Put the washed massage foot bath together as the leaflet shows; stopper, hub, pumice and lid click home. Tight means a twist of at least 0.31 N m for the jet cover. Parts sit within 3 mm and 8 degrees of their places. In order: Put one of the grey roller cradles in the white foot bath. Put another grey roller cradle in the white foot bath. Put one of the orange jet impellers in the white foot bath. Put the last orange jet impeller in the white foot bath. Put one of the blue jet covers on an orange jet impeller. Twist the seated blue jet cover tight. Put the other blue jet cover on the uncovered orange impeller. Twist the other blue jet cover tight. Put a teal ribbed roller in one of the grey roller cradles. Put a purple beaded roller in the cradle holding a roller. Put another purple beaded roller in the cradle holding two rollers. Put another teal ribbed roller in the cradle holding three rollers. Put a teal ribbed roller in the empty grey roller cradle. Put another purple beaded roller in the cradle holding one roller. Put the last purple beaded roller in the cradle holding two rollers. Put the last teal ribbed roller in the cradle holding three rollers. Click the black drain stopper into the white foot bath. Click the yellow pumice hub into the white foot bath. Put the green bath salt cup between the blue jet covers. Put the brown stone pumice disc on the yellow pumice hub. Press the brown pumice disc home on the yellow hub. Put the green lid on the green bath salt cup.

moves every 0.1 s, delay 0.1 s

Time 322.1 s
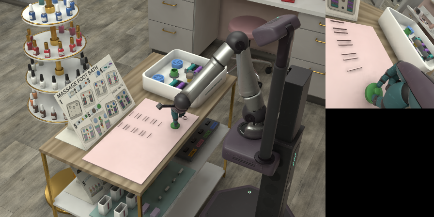C537 R517864700501600500487500599006t515532625i515563625m507543575r490540566l479539560e582750693

Rt500503500i500495500
Rt500504499i500496499m500500499
R501500501t501509497i501492497m500500497r500500498l500500498
R501499501t501513495i502488495r500500497
R501487501m500500497r500500497l501500497
R501473504t501513496i502488496m500500497r500500497
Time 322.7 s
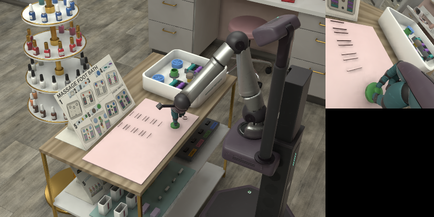C537 R517864700501600500487500599002t515535624i516561625m507543572r490540564l479539558e582750693

R501458515m500500497r500500497l501501497
R501451528t501509498i501492498m500500497r500500497
R501453545t501506499i501495499m500500497r500500497l500500498
R500461557m500500497r500501498l500500498
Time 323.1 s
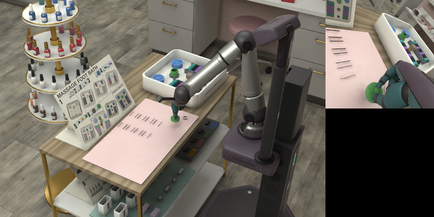C537 R517854704501600500487500599002t515536624i515561625m507544569r490540561l479540555e592747689

R500471566t501506498m500501498
R500479571r500502499l500501499
R500485574
R500489575i501493498
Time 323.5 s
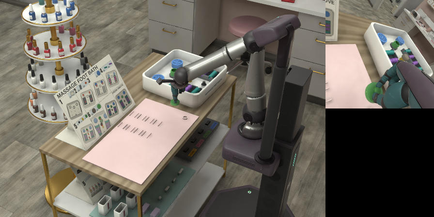C537 R518843723501600500487500599002t515535624i516562625m507544566r490541558l479540553e599745687

R501493575t501508498i501491498
R501496575t501509497i501490497m500500499r499501499l500501499
R501498576t501510497i501489497m500500498e489507531
R500499576t501512496i502488496r500501498e489509535
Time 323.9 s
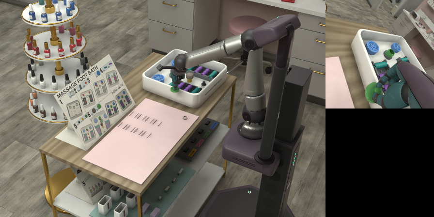C537 R518840747501600500487500599002t515535624i516561626m507545565r490542558l478541552e597746692

R500500576t501513496i502487496l500500499
R500501575m500500499
R500502574
R500503574
